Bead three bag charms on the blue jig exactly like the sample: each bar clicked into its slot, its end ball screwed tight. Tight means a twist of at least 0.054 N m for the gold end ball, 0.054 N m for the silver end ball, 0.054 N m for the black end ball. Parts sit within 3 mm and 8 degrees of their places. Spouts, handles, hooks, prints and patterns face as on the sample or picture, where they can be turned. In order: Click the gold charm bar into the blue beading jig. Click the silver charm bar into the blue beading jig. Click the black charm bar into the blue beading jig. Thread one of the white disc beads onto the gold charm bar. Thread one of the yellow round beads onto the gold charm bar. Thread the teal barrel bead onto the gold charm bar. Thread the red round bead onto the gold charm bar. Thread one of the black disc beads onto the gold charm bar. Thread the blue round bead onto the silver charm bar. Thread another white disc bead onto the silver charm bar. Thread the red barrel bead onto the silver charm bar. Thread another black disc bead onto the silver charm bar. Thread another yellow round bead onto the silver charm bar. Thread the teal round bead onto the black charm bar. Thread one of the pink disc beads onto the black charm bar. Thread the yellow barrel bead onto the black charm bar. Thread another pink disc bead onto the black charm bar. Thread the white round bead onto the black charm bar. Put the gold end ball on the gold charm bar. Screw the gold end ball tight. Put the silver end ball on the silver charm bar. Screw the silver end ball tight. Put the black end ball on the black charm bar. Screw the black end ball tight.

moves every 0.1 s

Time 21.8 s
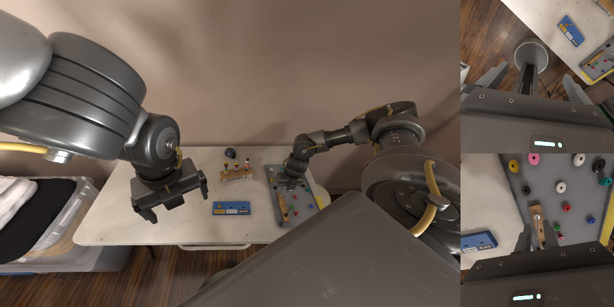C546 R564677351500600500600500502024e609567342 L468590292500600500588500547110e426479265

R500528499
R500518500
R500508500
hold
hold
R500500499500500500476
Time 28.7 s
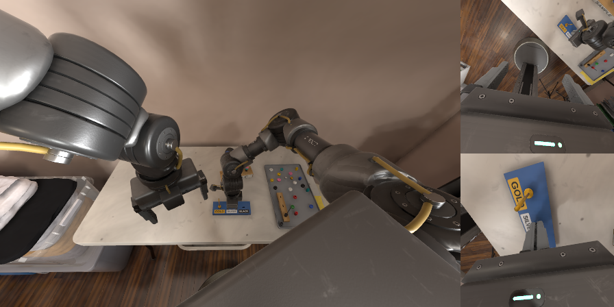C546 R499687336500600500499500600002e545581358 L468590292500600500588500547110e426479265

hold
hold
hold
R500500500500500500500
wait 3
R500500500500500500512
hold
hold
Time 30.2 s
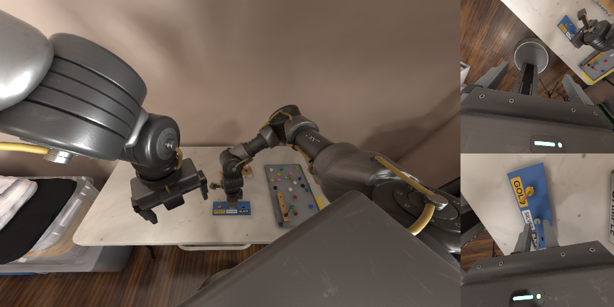C546 R500681336500600500499500600024e545579358 L468590292500600500588500547110e426479265

R500452500
R502449500
R506454499500504500500
R512465498500511500500
R519475497500518500500
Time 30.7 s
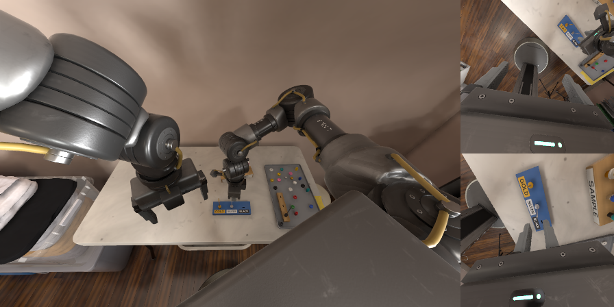C546 R502660336500600500505500600024e549564362 L468590292500600500588500547110e426479265

R526485496500521500500e522487501
R530493495499522500500
R532500495499521499500
R532503494499521499500
R533504494500521500500
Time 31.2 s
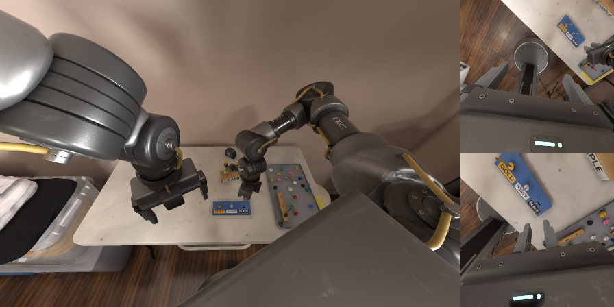C546 R517657333500600500543500590024e562561361 L468590292500600500588500547110e426479265

R532504495500521500500
R533504495500522500500
R531504495500521500500
R532504494500521500500
R532504494500521500500
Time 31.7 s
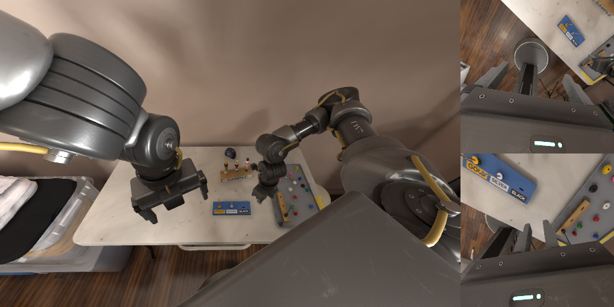C546 R533659330500600500573500568024e579563358 L468590292500600500588500547110e426479265

R532504495500521500500
R532504495500521499500
R532504495500521499500
R532504495500521500500e535497482
R532504495500521500500
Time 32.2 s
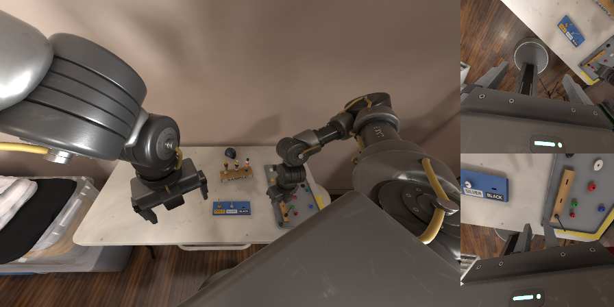C546 R549661328500600500592500538024e597564350 L468590292500600500588500547110e426479265

R532504495500521500500
R532504494500522500500
R531504495500520500500
R526503496500517500500
R519502497500512500500
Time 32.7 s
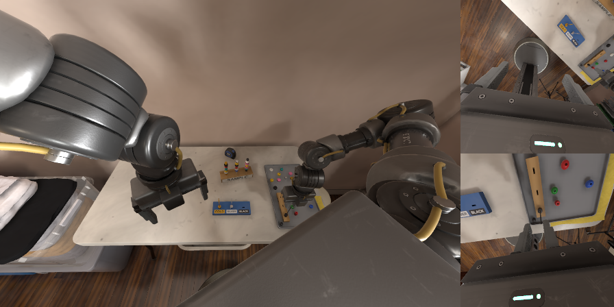C546 R563663326500600500600500506024e614563338 L468590292500600500588500547110e425479265

R509501498500506500500
hold
hold
R499499500500500500500
hold
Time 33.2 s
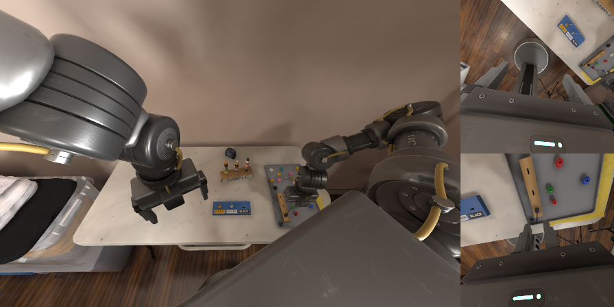C546 R565663326500600500600500503024e617562336 L468590292500600500588500547110e426479265

R500500500
R500507499
R499515499
R499526499
R499536501
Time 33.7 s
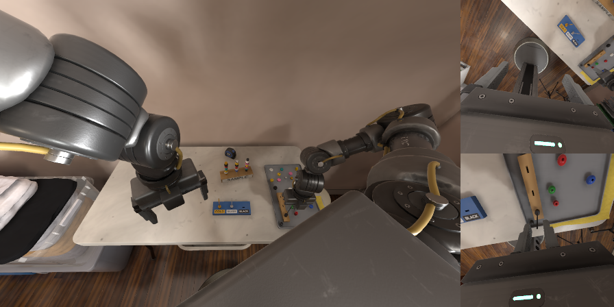C546 R565670325500600500600500503024e616565337 L468590292500600500588500547110e426479265

R500540500
R500539500
R500530500e490514505
R499520500
R500509500
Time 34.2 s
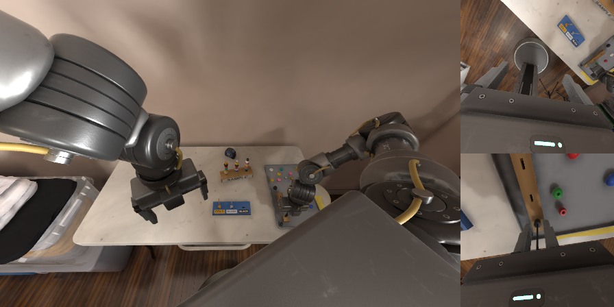C546 R564685325500600500600500503024e610573340 L468590292500600500588500547110e426479265

hold
hold
R500500500
R499500500500500500476
hold
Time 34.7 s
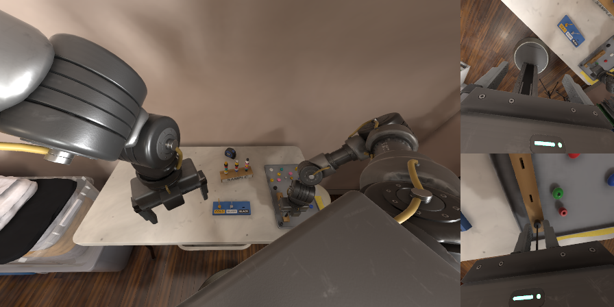C546 R564686325500600500600500503024e610574340 L468590292500600500588500547110e426479265

hold
hold
hold
hold
hold
hold
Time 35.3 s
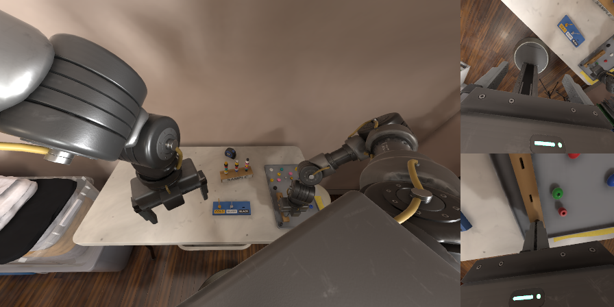C546 R564686325500600500600500503002e610574340 L468590292500600500588500547110e426479265

R500492500
R500483500500499500500
R499476500500495500500
R497474500500489500500
R492476502500484500500
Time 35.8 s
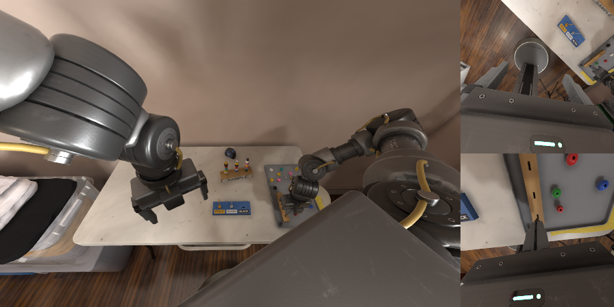C546 R564677326500600500599500512002e612570339 L468590292500600500588500547110e426479265

R487479503500481500500
R481486504500480499500
R477492505500480499500
R475498505500480500500
R475502505500480500500
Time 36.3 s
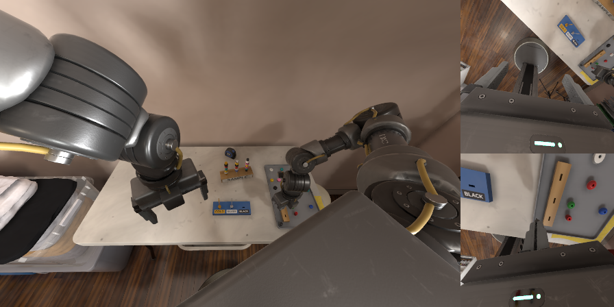C546 R555672328500600500591500542002e605569345 L468590292500600500588500547110e426479265

R475504505500481500500e470505517
R475504505500481500500e469503517
R475504505500480500500
R474504505500480500500
R474504505500480500500
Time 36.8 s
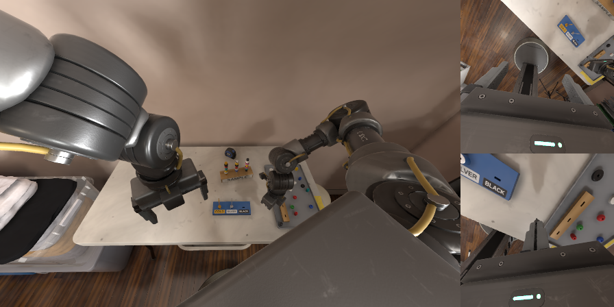C546 R542674330500600500570500572002e590571352 L468590292500600500588500547110e426479265

R475504505500480500500
R475504505500480500500
R475504505500480500500
R475503505500481500500
R475503505500480500500
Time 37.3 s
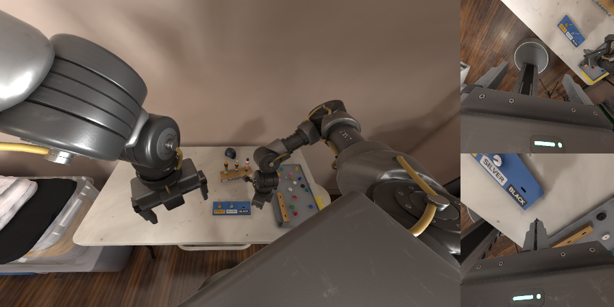C546 R529676333500600500542500591002e576573357 L468590292500600500588500547110e426479265

R475504506500481501500
R475504506500480501500
R475504505500480500500e472500505
R476505505501481500500e472501504
R480507504501483500500e476501503
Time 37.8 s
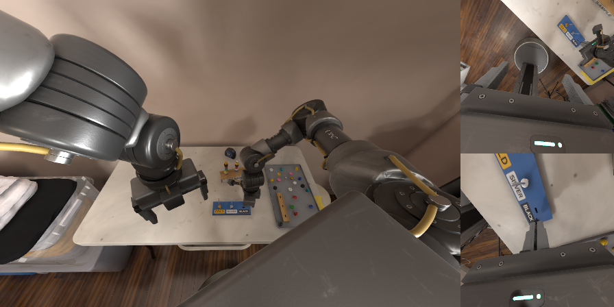C546 R518678335500600500512500599002e563574359 L468590292500600500588500547110e426479265

R486508503500486500500e484503501
R492505502500491500500e492503500
Re498502500
R500500500
hold
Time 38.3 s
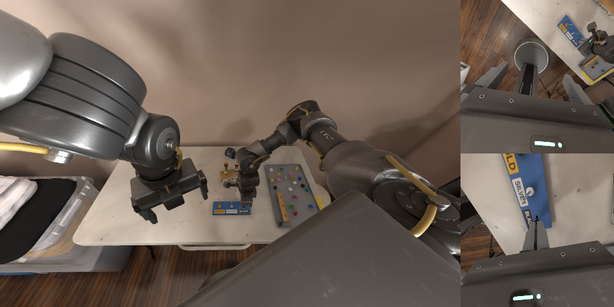C546 R514680336500600500499500600002e559575359 L468590292500600500588500547110e426479265

hold
R500501500
R500504500
R500505499
R500505499
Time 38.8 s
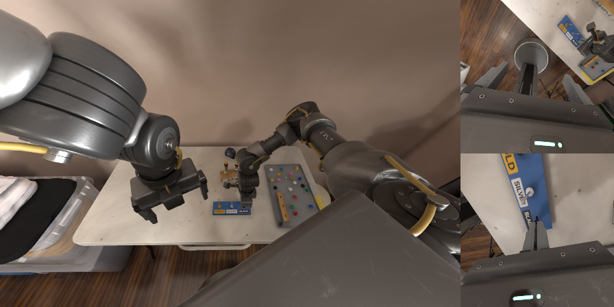C546 R514681336500600500499500600002e559576359 L468590292500600500588500547110e426479265

R500505500
R500506500
R500506500
R500506500
R500505500
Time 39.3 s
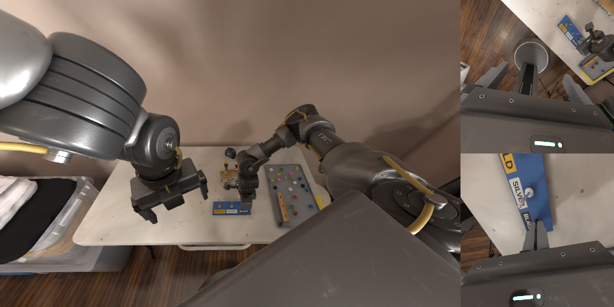C546 R514684336500600500499500600002e559578359 L468590292500600500588500547110e426479265

R500505499
R500505499
R500506500
R500506500
R500508500
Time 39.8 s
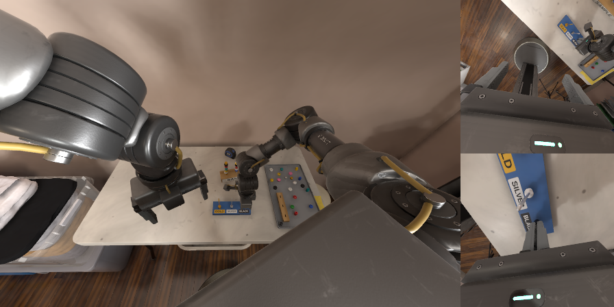C546 R514686336500600500499500600002e559580359 L468590292500600500588500547110e426479265

R500510500
R500512500
R501513500
R500500501
R500500500
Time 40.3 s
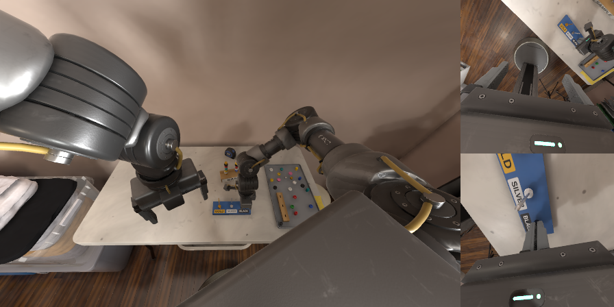C546 R514686337499600500499500600002e559580358 L468590292500600500588500547110e426479265

hold
hold
hold
hold
hold
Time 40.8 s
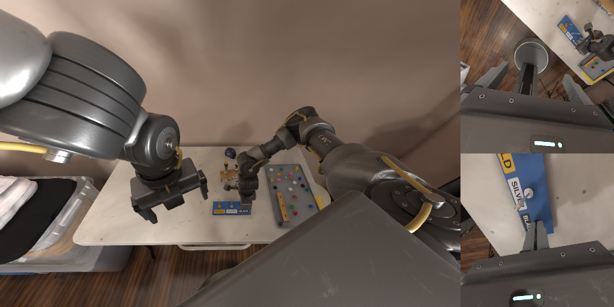C546 R514686336499600500499500600002e559580358 L468590292500600500588500547110e426479265

hold
hold
hold
hold
hold
R500500500500500499512
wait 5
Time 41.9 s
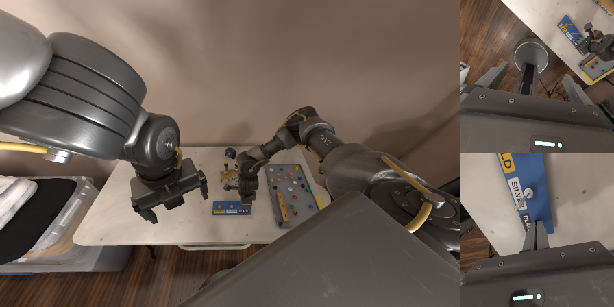C546 R514686336499600500499500600002e559580358 L468590292500600500588500547110e426479265

hold
hold
R500496499
R500487499
R500474500
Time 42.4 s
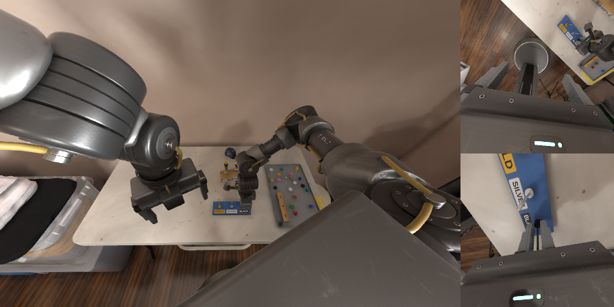C546 R514685336500600500499500600014e559579358 L468590292500600500588500547110e426479265

R501459500
R501450500500501500500
R502447501500502500500
R509455503500507500500e511465503
R518467507500513500500
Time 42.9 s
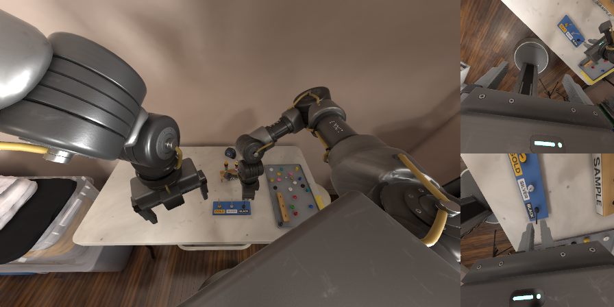C546 R516662337500600500503500600014e563563361 L468590292500600500588500547110e426479265

R528485511499518500500
R534501513499520500500
R537511515500521500520
R537516515500522499500
R536517515500522499500
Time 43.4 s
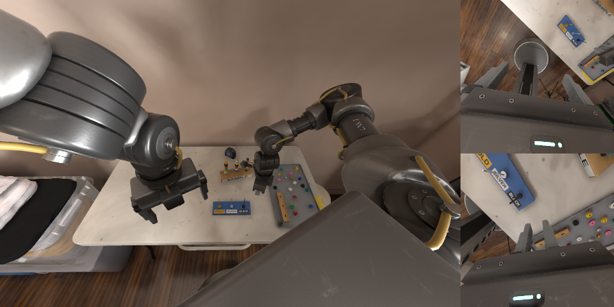C546 R529661342499600500532500595022e581561357 L468590292500600500588500547110e425479264

R536517515500522500500
R536517514500521500500
R537517514500521500500e530502485
R536516514500521500500e529501485
R535516515501521500500
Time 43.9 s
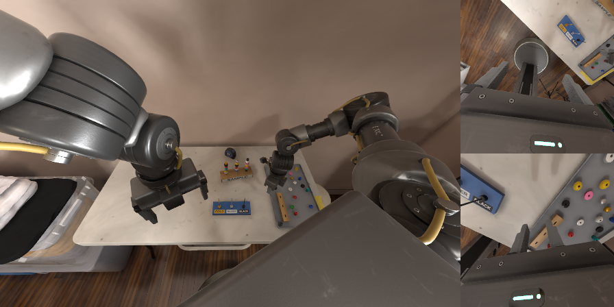C546 R549670350500600500567500575034e598564350 L468590292500600500588500547110e426479265

R536516514501522500500
R536516514500522500500
R535516514500521500500
R536517515500521500500
R536517514500521500500
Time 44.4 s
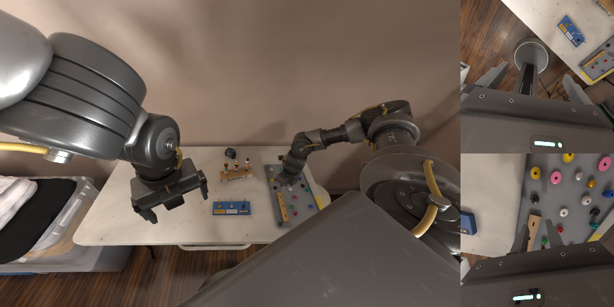C546 R566678357500600500589500546034e608566343 L468590292500600500588500547110e426479265

R536516515500521500500
R531514512501519500500
R524510509501514500500
R514506506500509500500
hold
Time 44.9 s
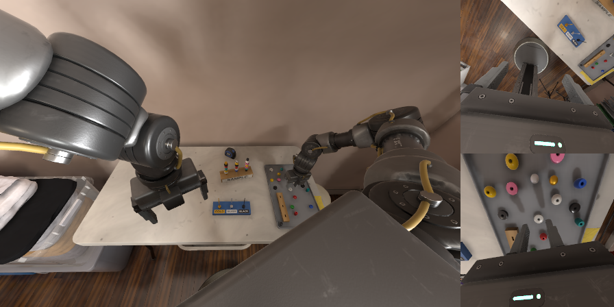C546 R580685363500600500598500519034e613568339 L468590292500600500588500547110e426479265

hold
hold
R500500500
R500501500
R500509499
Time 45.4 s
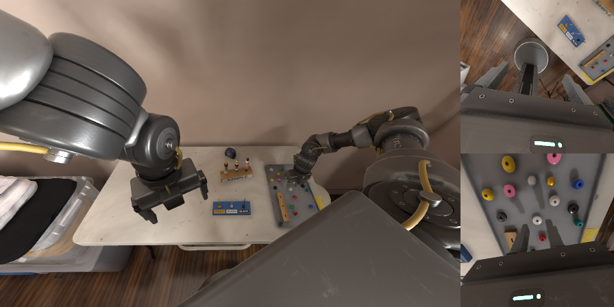C546 R580685363500600500598500518034e612568339 L468590292500600500588500547110e426479265

R500517499e491507506
R500522499
R500519500
R500512499
hold
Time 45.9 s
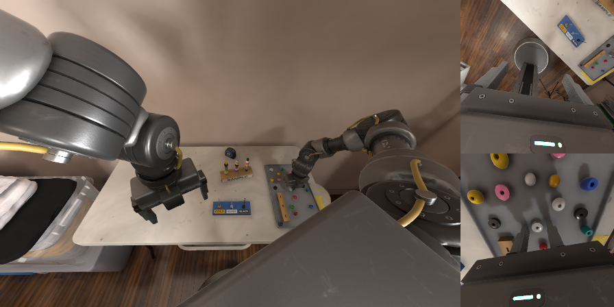C546 R581693363500600499598500519034e608572341 L468590292500600500588500547110e426479264

hold
hold
R499500500501500500466
hold
R500500500500500500500
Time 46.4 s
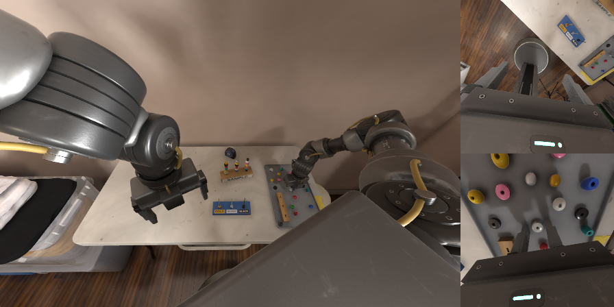C546 R580693363500600500598500519024e609572341 L468590292500600500588500547110e426479264

hold
hold
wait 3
R500492500
R499483500
R496471499
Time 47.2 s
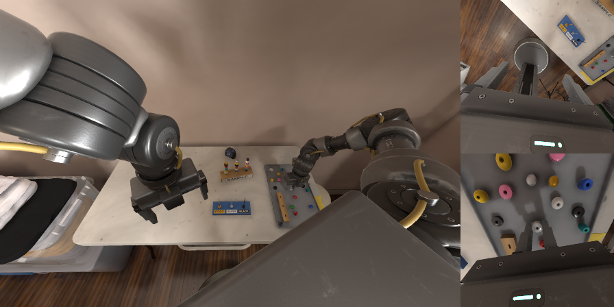C546 R580689363500600500598500518020e610571340 L468590292500600500588500547110e426479264

R489464496
R476465492
R462472489
R452479487
R448483486e473499520
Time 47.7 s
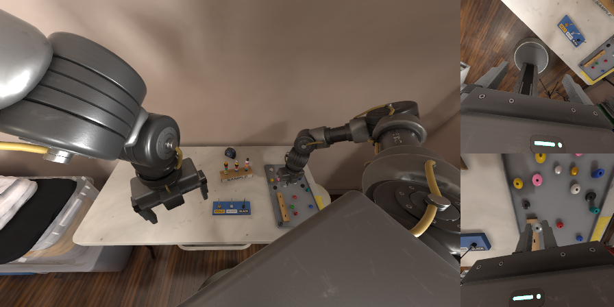C546 R565675359500600500598500518020e610565342 L468590292500600500588500547110e426479265

R446485485e467499523
R446485485e463498524
R448485485
R447485484
R447485485
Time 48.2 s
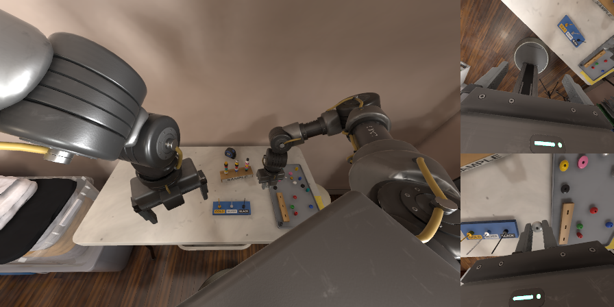C546 R538668351500600500598500518020e592565353 L468590292500600500588500547110e426479265

R446486485
R447487485
R446489485
R446493485e442498512
R445496485
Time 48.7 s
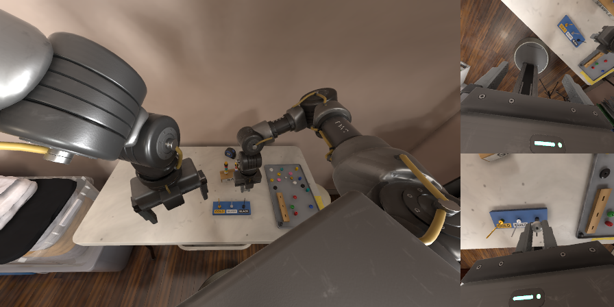C546 R512662344500600500598500518020e566565360 L468590292500600500588500547110e426479265

R446499485
R446500484
R451501485
R456501487
R468501491
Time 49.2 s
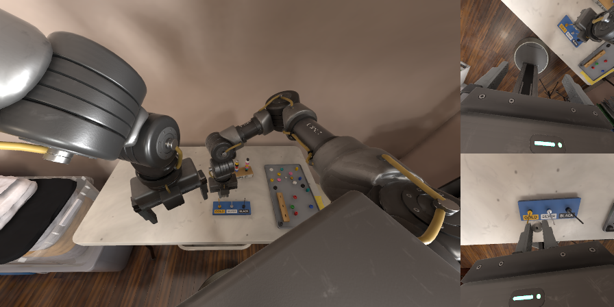C546 R488663337500600500598500519020e540567360 L468590292500600500588500547110e426479265

R479500494
R490500497
hold
hold
hold
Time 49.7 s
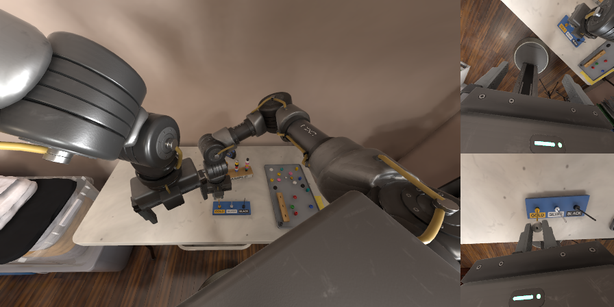C546 R484663336500600500598500518020e534568359 L468590292500600500588500547110e426479265

hold
R500503500
R500505500
R500507500
R500508500
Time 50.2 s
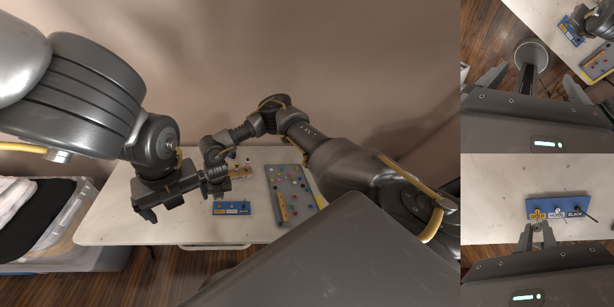C546 R484665336500600500598500519020e534569359 L468590292500600500588500547110e426479265

R500511500
R500516500
R500525500
R501534500
R500537500e496522493
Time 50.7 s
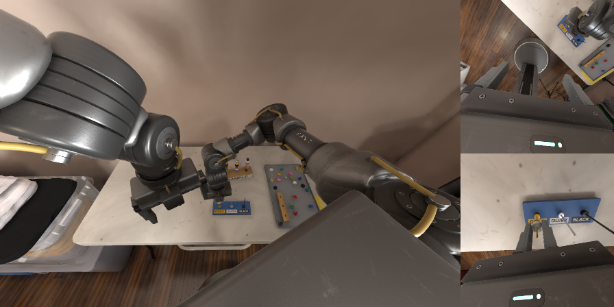C546 R484677336500600500598500519020e533577357 L468590292500600500588500547110e426479265

R500533500
R500525500
R500517500
R500507500
hold
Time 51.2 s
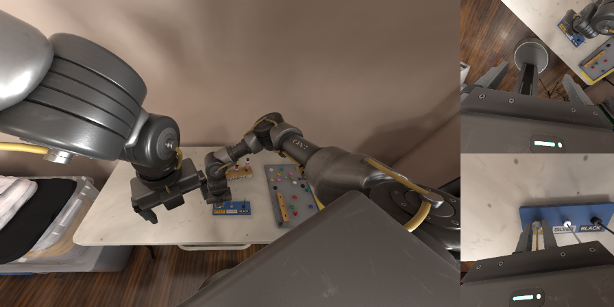C546 R484686336500600500598500519020e532583355 L468590292500600500588500547110e426479265

hold
R500500500500500500512
hold
hold
hold
R500498499
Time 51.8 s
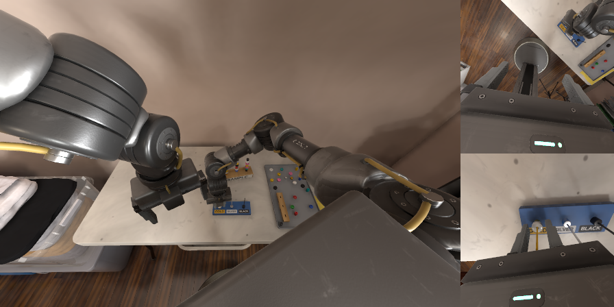C546 R484686336500600500598500519032e532583355 L468590292500600500588500547110e426479265

R500492499
R500482500
R500468500
R500455500
R502447501
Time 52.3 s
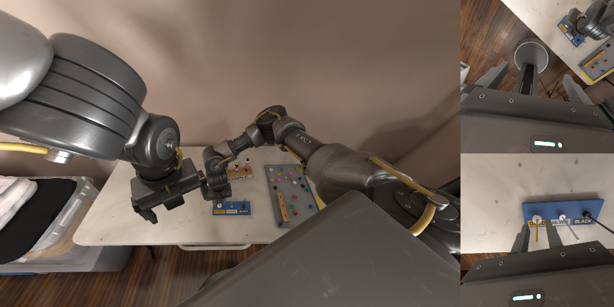C546 R484677336500600500598500519032e533576357 L468590292500600500588500547110e426479265

R506447503
R515458509
R526473516e529475508
R539494523
R546508527
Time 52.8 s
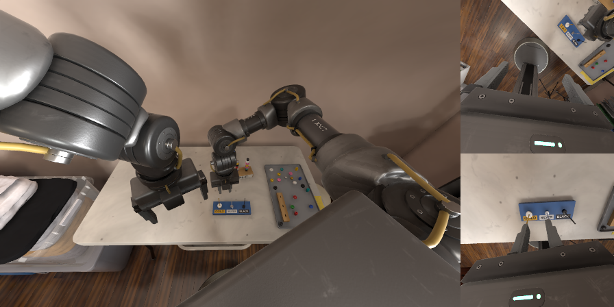C546 R494657342500600500598500519032e545563362 L468590292500600500588500547110e426479265

R550517529
R550518530
R550518530
R549517530e545501493
R549517530
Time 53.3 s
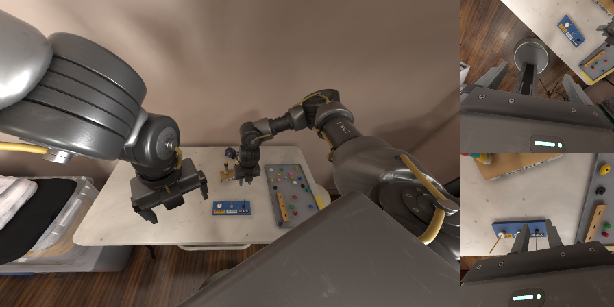C546 R515665355500600500598500519032e570566360 L468590292500600500588500547110e426479265

R550517531
R549517529
R549517529
R549517529500501500500
R550518530
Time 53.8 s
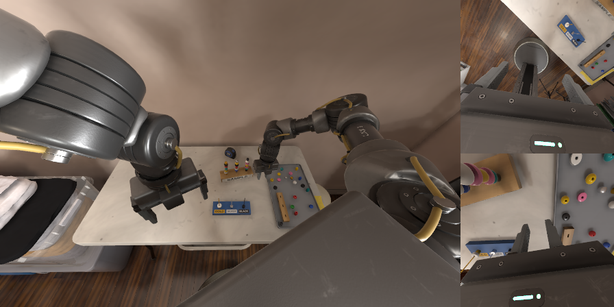C546 R542674371500600499598500518032e587567354 L468590292500600500588500547110e426479264

R549518530e518503491
R549517530e513503493
R545515528501500500500e509505495
R541514523e506506496
R530510518
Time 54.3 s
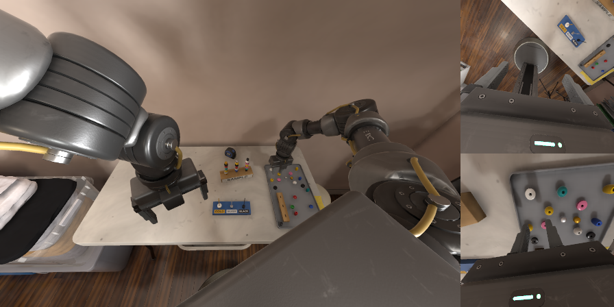C546 R563682384500600499598500518032e593570351 L468590292500600500588500547110e426479264

R519506512
R508503505
hold
hold
hold
hold
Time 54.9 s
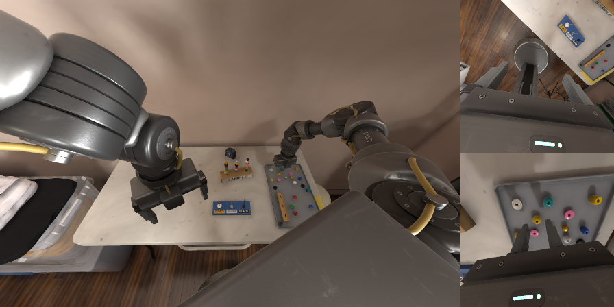C546 R570685388500600500598500518032e594571351 L468590292500600500588500547110e426479265

R499509500
R499518501
R499522500
R500519500
R500512499
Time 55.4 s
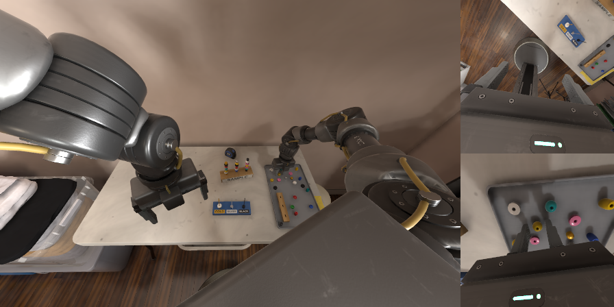C546 R570693388500600500598500518032e590576351 L468590292500600500588500547110e426479264

hold
hold
R500499500500500500468
R500500500
hold
